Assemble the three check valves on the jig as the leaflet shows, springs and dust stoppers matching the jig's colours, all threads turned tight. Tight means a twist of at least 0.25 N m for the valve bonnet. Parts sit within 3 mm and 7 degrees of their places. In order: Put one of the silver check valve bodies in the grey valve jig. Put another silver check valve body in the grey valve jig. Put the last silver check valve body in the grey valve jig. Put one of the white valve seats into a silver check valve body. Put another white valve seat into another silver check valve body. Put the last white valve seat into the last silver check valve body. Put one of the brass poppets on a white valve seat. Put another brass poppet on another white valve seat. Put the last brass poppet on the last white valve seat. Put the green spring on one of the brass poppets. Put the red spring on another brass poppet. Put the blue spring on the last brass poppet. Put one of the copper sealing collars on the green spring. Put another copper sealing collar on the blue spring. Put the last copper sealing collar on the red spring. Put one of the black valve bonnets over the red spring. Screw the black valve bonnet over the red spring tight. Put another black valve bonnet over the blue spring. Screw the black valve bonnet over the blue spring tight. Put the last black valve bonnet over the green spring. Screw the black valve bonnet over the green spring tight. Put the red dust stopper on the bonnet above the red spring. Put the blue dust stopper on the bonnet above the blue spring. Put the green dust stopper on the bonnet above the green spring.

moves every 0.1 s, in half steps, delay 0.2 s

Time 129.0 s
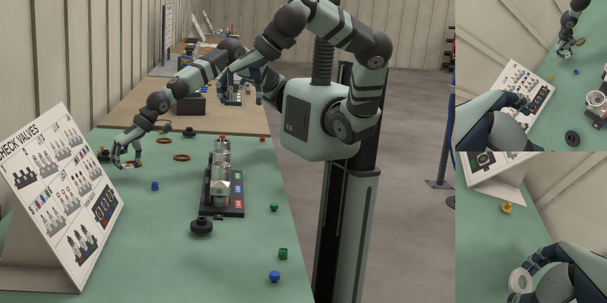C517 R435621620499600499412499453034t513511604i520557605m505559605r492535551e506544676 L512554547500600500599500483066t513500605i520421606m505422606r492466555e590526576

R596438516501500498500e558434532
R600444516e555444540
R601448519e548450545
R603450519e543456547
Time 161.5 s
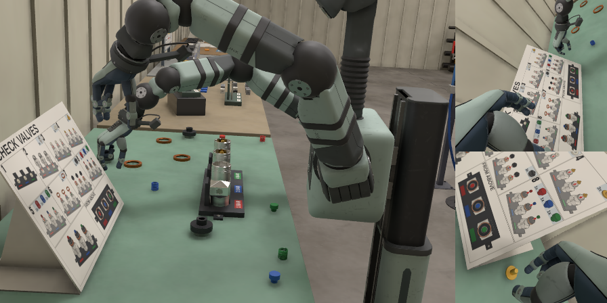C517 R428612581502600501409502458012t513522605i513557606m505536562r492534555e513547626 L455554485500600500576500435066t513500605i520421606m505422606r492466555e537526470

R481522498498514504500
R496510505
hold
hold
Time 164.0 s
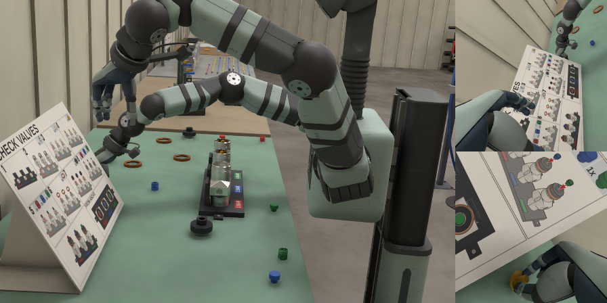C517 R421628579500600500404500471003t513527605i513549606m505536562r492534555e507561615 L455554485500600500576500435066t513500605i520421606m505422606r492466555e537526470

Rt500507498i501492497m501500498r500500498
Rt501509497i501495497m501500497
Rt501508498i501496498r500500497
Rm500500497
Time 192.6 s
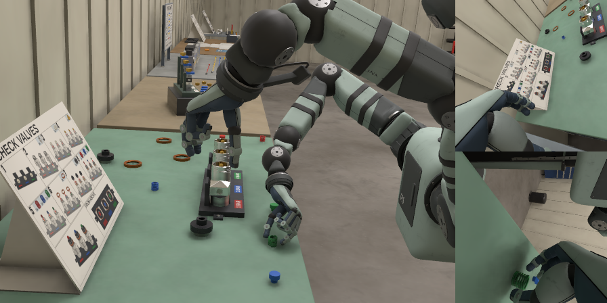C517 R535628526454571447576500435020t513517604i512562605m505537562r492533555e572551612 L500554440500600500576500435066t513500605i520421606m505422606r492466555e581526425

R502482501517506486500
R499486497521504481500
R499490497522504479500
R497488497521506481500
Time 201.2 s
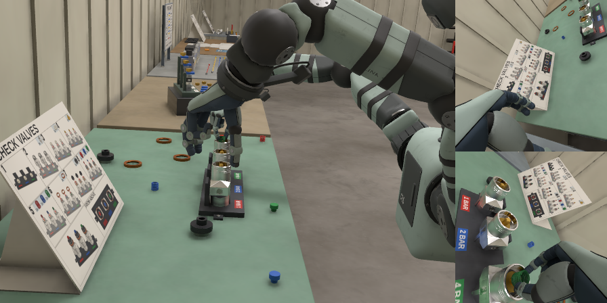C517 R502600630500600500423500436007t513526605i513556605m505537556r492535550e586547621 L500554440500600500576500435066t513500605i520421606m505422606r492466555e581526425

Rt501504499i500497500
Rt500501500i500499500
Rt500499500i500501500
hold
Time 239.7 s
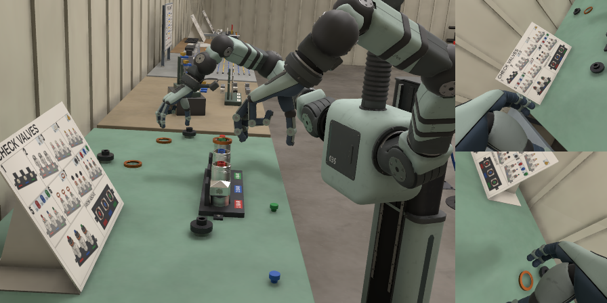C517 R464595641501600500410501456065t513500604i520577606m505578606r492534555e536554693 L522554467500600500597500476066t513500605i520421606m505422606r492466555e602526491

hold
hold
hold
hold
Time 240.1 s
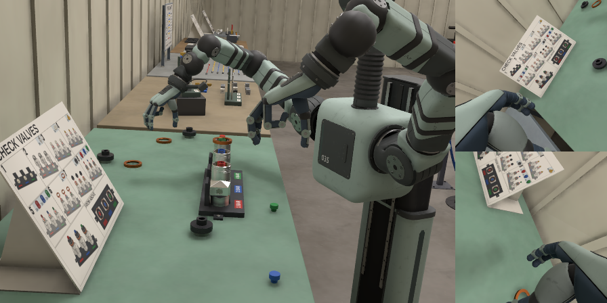C517 R458595635501600500413501451065t513500604i520577606m505578606r492534555e526554692 L527554465500600500598500482066t513500605i520421606m505422606r492466555e605526493

hold
R491502516
R483506534500502500500
R471514560500506500500
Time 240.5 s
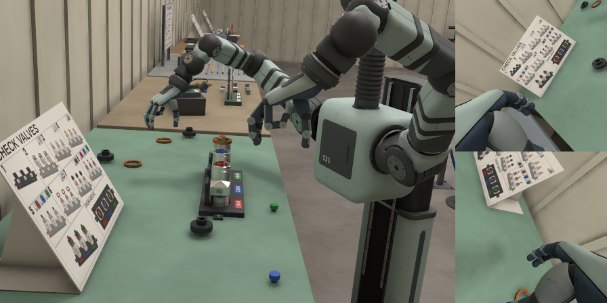C517 R458595634501600500413500451065t513500604i520577606m505578606r492534555e526554692 L527554465500600500598500482066t513500605i520421606m505422606r492466555e605526493

R461520583500508500500
R460524600500508500500
R464524606499506502500
R472524608501506503500e501534513
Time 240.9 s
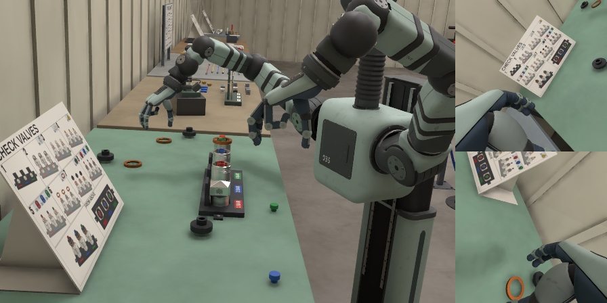C517 R451598647501600500411501454065t513500604i520577606m505578606r492534555e527558694 L527554465500600500598500482066t513500605i520421606m505422606r492466555e605526493

R478524608502508501500e498534510
R485524609502508501500e499524506
R491526610502508501500
R498526608500508500500
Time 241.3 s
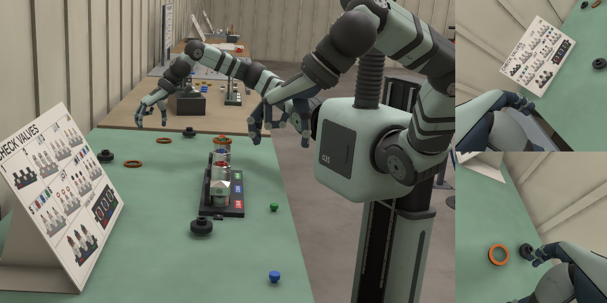C517 R444604671500600499409500459065t513500604i520577606m505578606r492534555e527566697 L527554465500600500598500482066t513500605i520421606m505422606r492466555e605526493

R504526609500508500500
R511528608502508501500
R518530607502508501500
R523534602502508501500
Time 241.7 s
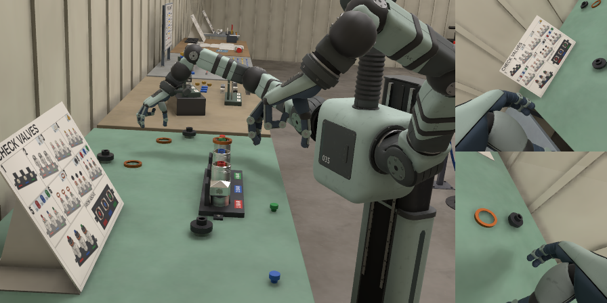C517 R443610695500600499407500464065t513500604i520577606m505578606r492534555e528568698 L527554465500600500598500482066t513500605i520421606m505422606r492466555e604526493

R525536592502508501500
R523534563
R516528533500504500500
R508516512
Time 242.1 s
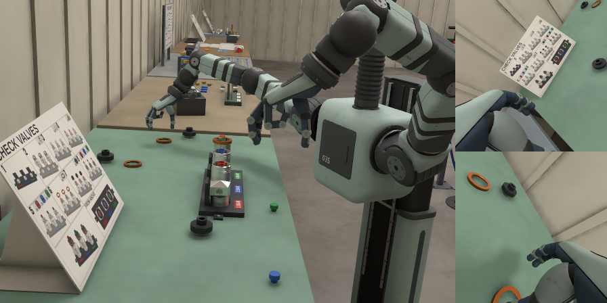C517 R447618718500600500405500470065t513500604i520577606m505578606r492534555e526569697 L527554465500600500598500482066t513500605i520421606m505422606r492466555e604526493

hold
R503498499
hold
hold
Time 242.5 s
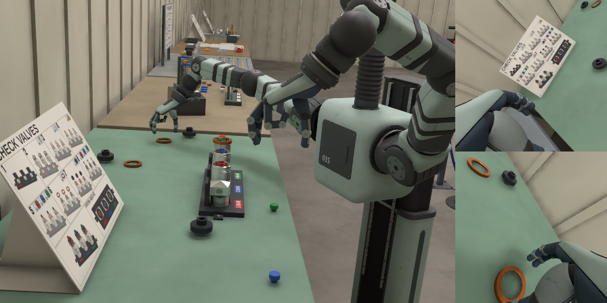C517 R449623722500600499404500471065t513500604i520577606m505578606r492534555e526571698 L527554465500600500598500482066t513500605i520421606m505422606r492466555e604526493

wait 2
R503496497
hold
R503496497
hold
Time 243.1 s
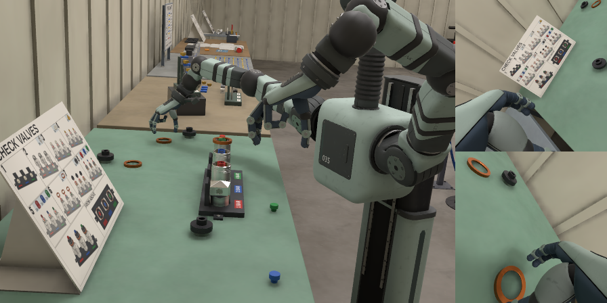C517 R449622722500600500404500471065t513500604i520577606m505578606r492534555e526571698 L527554465500600500598500482066t513500605i520421606m505422606r492466555e604526493

hold
hold
R501510498
R498522499501500503500
R497532501
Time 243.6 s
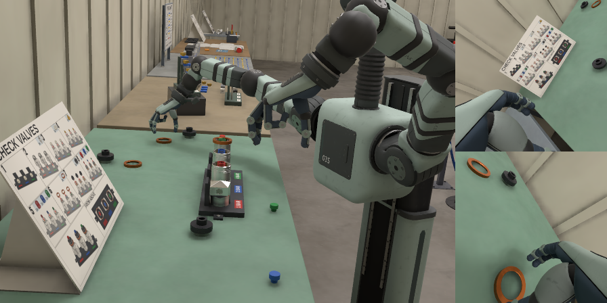C517 R449622722500600499404500471065t513500604i520577606m505578606r492534555e526571698 L527554465500600500598500482066t513500605i520421606m505422606r492466555e604526493

R499534502501500503500
R500528500
R500516500499500502500
R503506499
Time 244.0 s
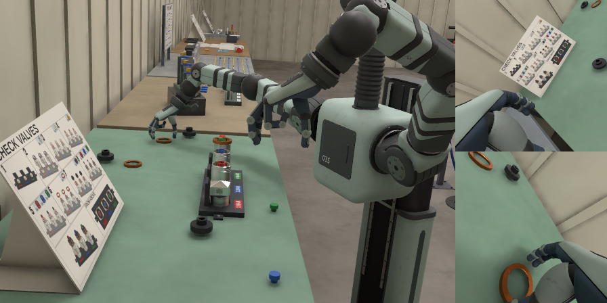C517 R448629723499600500404499471065t513500604i520577606m505578606r492534555e528575699 L527554465500600500598500482066t513500605i520421606m505422606r492466555e604526493

hold
hold
Rt500503500i500499500m500499500
Rt500506500i500496500m500495500
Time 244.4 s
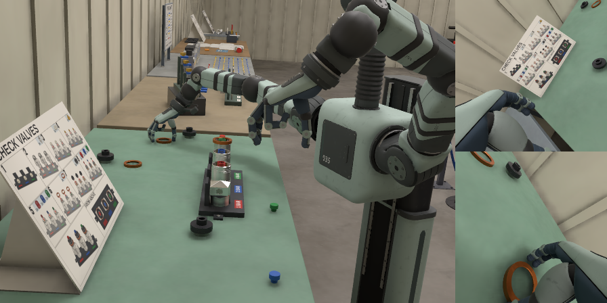C517 R448631722498600500404498471065t512500604i520577606m505578605r492534555e528576699 L527554465500600500598500482066t513500605i520421606m505422606r492466555e604526493

hold
Rt500507500i500496500m500495500
Rt500506500i500496500m500495500
Rt500507501i500496500m500495500
Ri500496500m500495500
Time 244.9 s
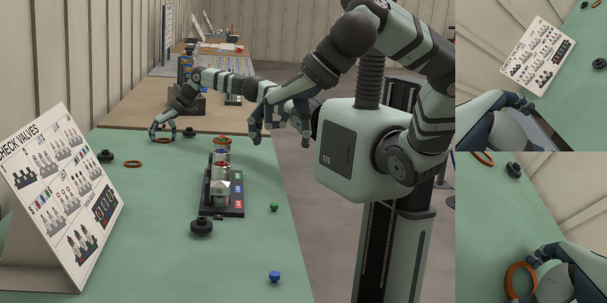C517 R448631722498600500404498471057t512504604i520573606m505573605r492534555e528576699 L527554465500600500598500482066t513500605i520421606m505422606r492466555e604526493

Rt500501500i500495500m501500500
Rt501500500i500499500m500501500
Rt501504500i499499500m500498500
Rt501507500m500496499r500500498
hold
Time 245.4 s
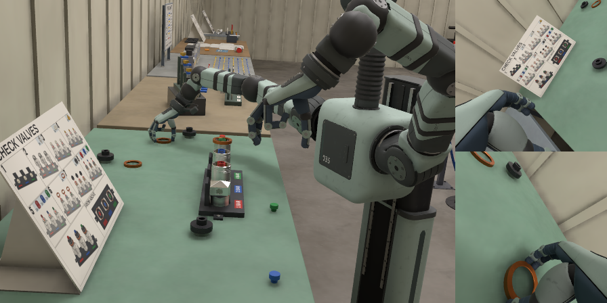C517 R448631722498600500404498471054t512504604i520569606m505571605r492534555e528576699 L527554465500600500598500482066t513500605i520421606m505422606r492466555e604526493

Ri500498499r500500497
Ri500497500m500497500
hold
Rr500500498
R504492500
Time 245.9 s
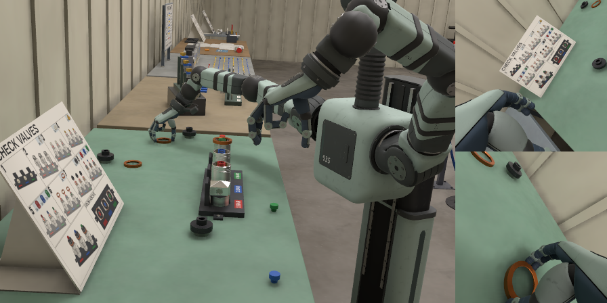C517 R448631722498600500404498471052t512505604i520569605m505570605r492534552e528576699 L527554465500600500598500482066t513500605i520421606m505422606r492466555e604526493

R502478496499498502500
R494454478499490502500t500507500r499501499
R492438453500482500500
R488438418500474500500
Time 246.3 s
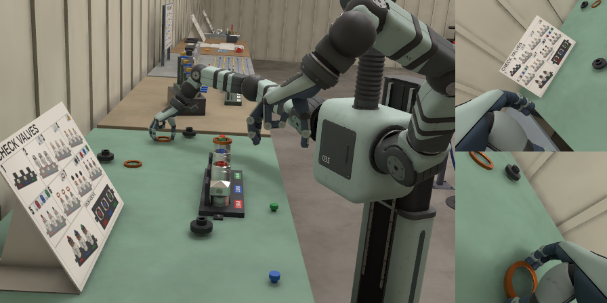C517 R447628722498600499405498470052t513505604i520569606m505570605r492534550e527575699 L527554465500600500598499482066t513500605i520421606m505422606r492466555e604526493

R488448394500468500500
R493456383501466498500e496488494
R500462382501468498500
R507466381500468500500
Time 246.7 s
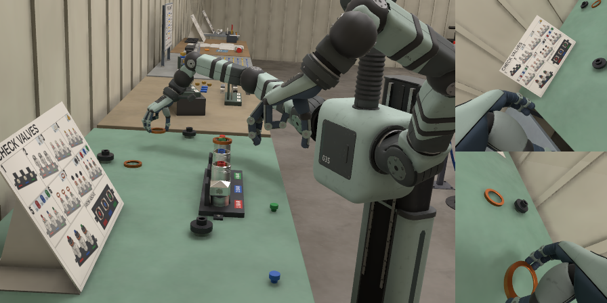C517 R444616703498600499413498450052t512505604i520569606m505570605r491535550e526568697 L527554465500600500598500482066t513500605i520421606m505422606r492466555e604526493

R514466379498466499500
R522468381498466499500
R528472381500466500500
R537472383500468500500
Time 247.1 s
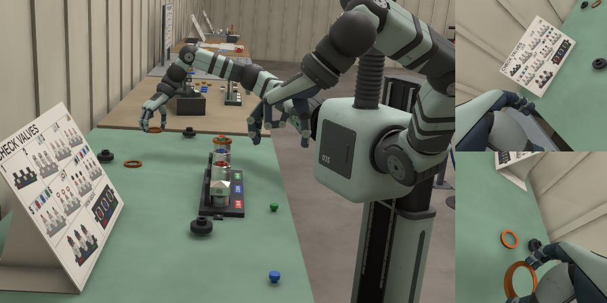C517 R445609677499600500428499430052t512505604i520569606m505570605r491535550e525566696 L527554465500600500598500482066t513500605i520421606m505422606r492466555e605526493

R544472386498468499500
R551472389498466499500
R559474392498466499500
R566474396498468499500
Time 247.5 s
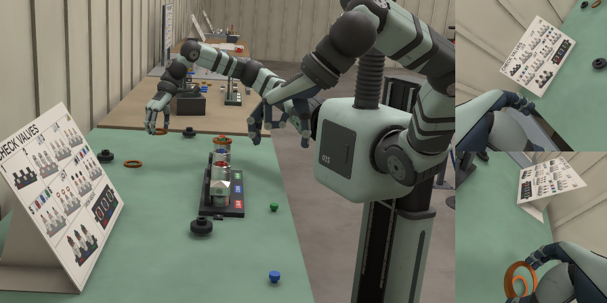C517 R453603651500600500448500415052t512505604i520569606m505570605r491535550e525563694 L527554465500600500598500482066t513500605i520421606m505422606r492466555e605526493

R572476401500468500500
R578476408500466500500
R584474410498466499500e489486484
R588474414498468499500
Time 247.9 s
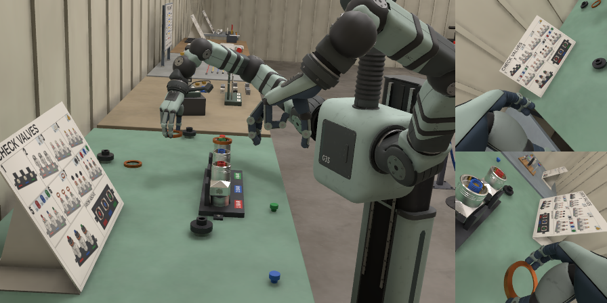C517 R468598628500600501471500404052t512505604i520569606m505570605r491535550e524559692 L527554465500600500598500482066t513500605i520421606m505422606r492466555e605526493

R594478421498468499500
R599478430498468499500
R597478440498468499500
R576482457500476500500
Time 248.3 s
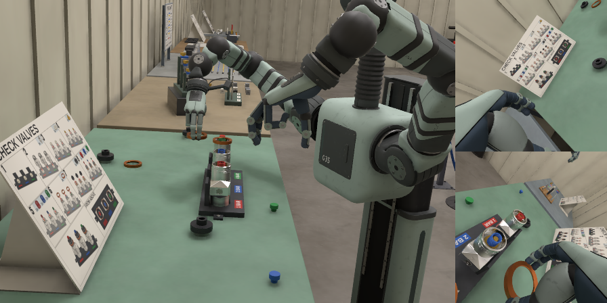C517 R488593610500600501496501400052t512505604i520569606m505570605r491535550e523555689 L527554465500600500598500482066t513500605i520421606m505422606r492466555e605526493

R551488474500484500500
R527494488
hold
hold
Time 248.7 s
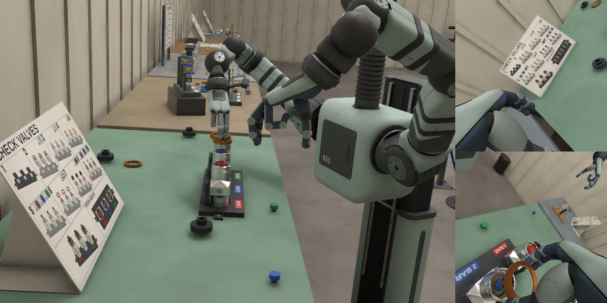C517 R502590601499600501512501401052t512505604i520569606m505570605r491535550e523551687 L527554465500600500598500482066t513500605i520421606m505422606r492466555e605526493

R499498502498500499500t499507500i501498499
R502502501
R504516502496500498500
R505532504495500498500
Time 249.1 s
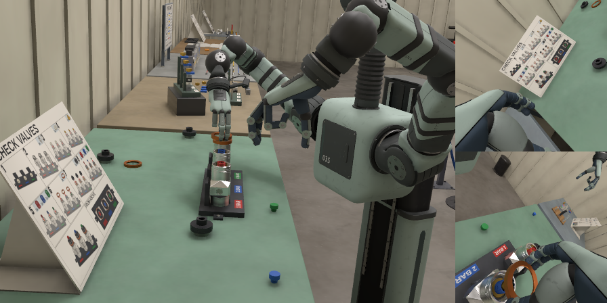C517 R502590601500600500512500401052t512505604i521569605m505570605r491535550e523551687 L527554465500600500598500482066t513500605i520421606m505422606r492466555e605526493

R504538506
R503538503
R502532501
R503522499
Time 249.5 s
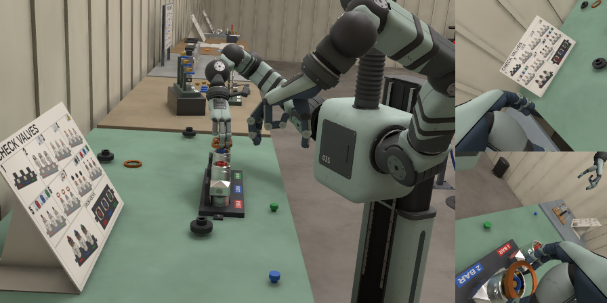C517 R503597602501600498512498401052t511505604i521569605m505570605r491535550e523555689 L527554465500600500598500482066t513500605i520421606m505422606r492466555e605526493

R504510500
R502502501
Rt501506500i499498500m499496499
hold
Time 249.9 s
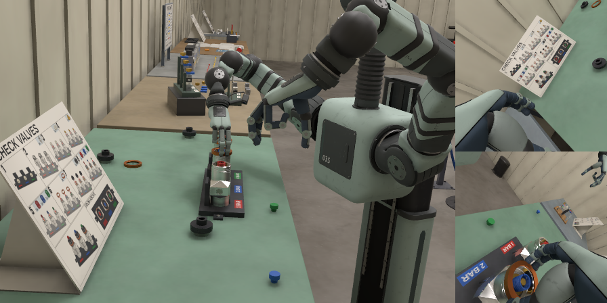C517 R503602602501600498512498401052t511505604i521569605m505570605r491535550e522557690 L527554465500600500598500482066t513500605i520421606m505422606r492466555e605526493

hold
hold
R501500503
hold
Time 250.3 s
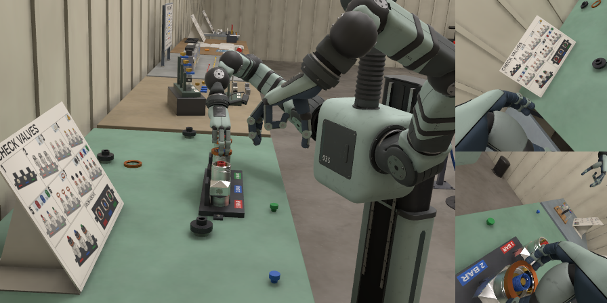C517 R503602602501600498512498401052t512505604i521569605m504570605r491535550e522557690 L527554465500600500598500482066t513500605i520421606m505422606r492466555e605526493

hold
Rt500505500m500497500
Rt500502500i500499500m500499500
Rt500499500i500501500m500501500
hold
Rt500499500i500501500m500501500
R502500501t500499500i500501500m500501500
Rt500497500i500503500m500503500
R502500501t500495500i500507500m500506500r500500502
Rt500497500r500499504
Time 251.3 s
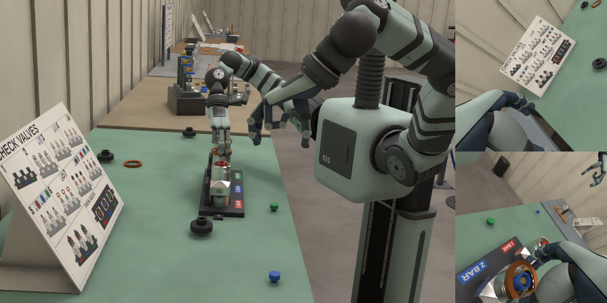C517 R503602602501600498512498401055t512504604i521571605m504572605r491535550e522558690 L527554465500600500598500482066t513500605i520421606m505422606r492466555e605526493

Rt500499500i499504500m501503500
R502496501r500499503
R502482501r500500502
R496466505m500501500
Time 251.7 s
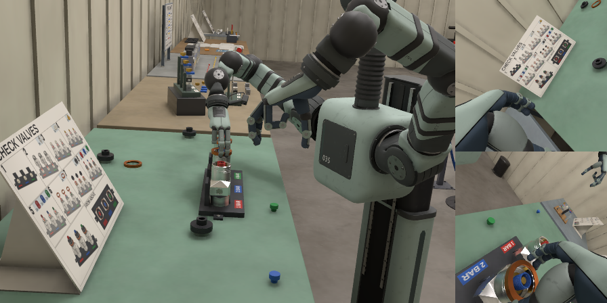C517 R503602602501600498512498401065t512500604i520578605m505577605r491534553e522558690 L527554465500600500598500482066t513500605i520421606m505422606r492466555e605526493

R466460527499506502500
R434462550500512500500
R415478563500514500500
R406494568502514501500
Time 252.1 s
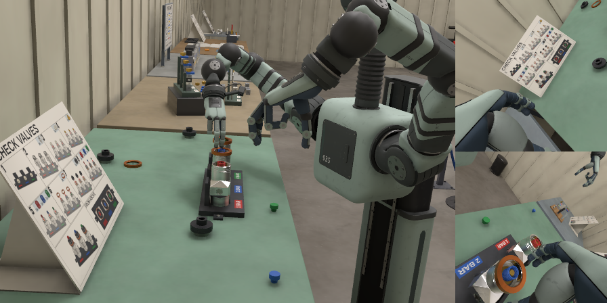C517 R497595606500600497509497400065t512500604i520578605m505578605r491534555e523556690 L527554465500600500598500482066t513500605i520421606m505422606r492466555e605526493

R404508569502514501500
R405516567502514501500
R406524568502514501500
R408532569502514501500
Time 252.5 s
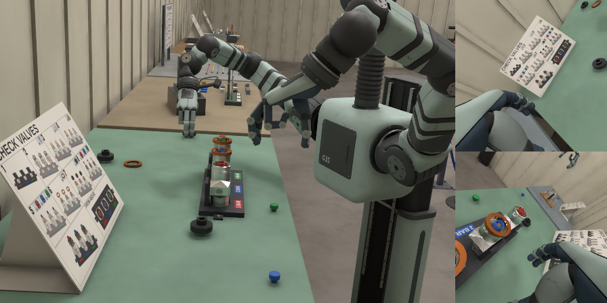C517 R476594620501600497498497400065t512500604i520578605m505578605r491534555e523555690 L527554465500600500598500482066t513500605i520421606m505422606r492466555e605526493

R409538567502514501500e467498466
R408542564504514502500
R412550561504516502500
R415554559502516501500
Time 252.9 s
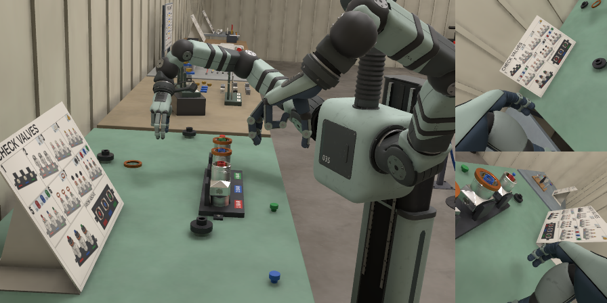C517 R456602635501600498488498401065t512500604i520578605m505578605r491534555e518554684 L527554465500600500598500482066t513500605i520421606m505422606r492466555e605526493

R422562557502514501500
R430566550501512503500
R452558534501510503500
R477542518502508501500
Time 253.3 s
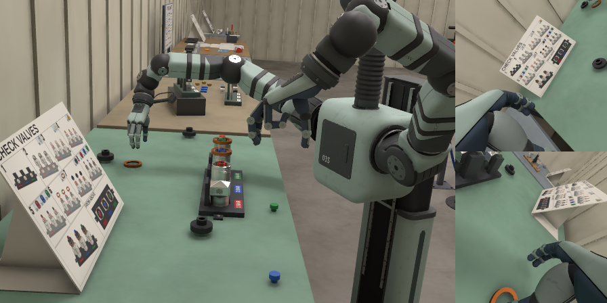C517 R437615648501600499477500403065t512500604i520578605m505578605r491534555e508557674 L527554465500600500598500482066t513500605i520421606m505422606r492466555e605526493

R492520508
hold
hold
hold
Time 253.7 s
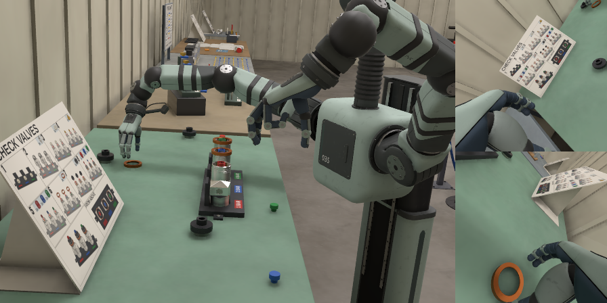C517 R432623653501600500473500404065t512500604i520578605m505578605r491534555e504564669 L527554465500600500598500482066t513500605i520421606m505422606r492466555e605526493

hold
hold
R505498498
R505496498
hold
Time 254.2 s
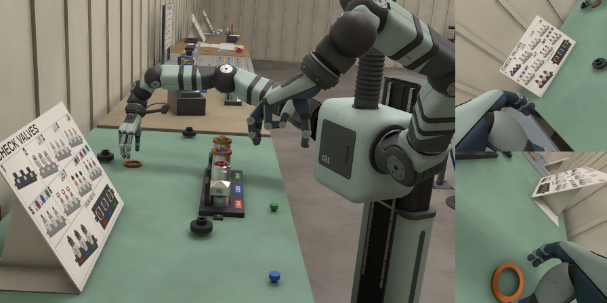C517 R432623652501600500473500404065t512500604i520578605m505578605r491534555e504564669 L527554465500600500598500482066t513500605i520421606m505422606r492466555e605526493

hold
hold
R503510497497500501500
R506522496
R505532498497500501500
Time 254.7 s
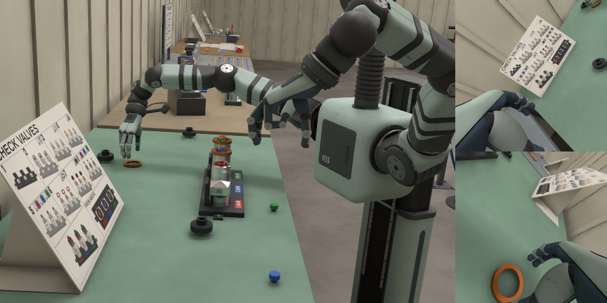C517 R432622652501600500473500404065t512500604i520578605m505578605r491534555e504563670 L527554465500600500598500482066t513500605i520421606m505422606r492466555e605526493

R505536498497500503500
R505530498
R503516499
R503506499
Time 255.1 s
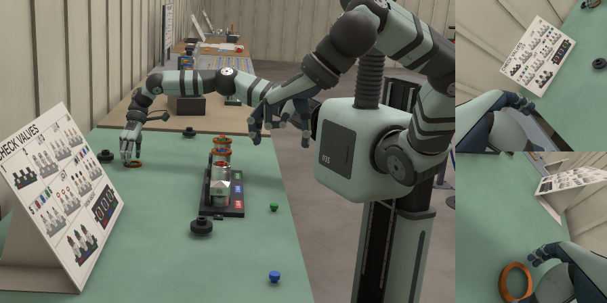C517 R433629651500600498473498404065t512500604i520578605m505578605r491534555e504567673 L527554465500600500598500482066t513500605i520421606m505422606r492466555e605526493

hold
hold
Rt501504500i500497500m500498500
Rt501507500i500493500m500495500
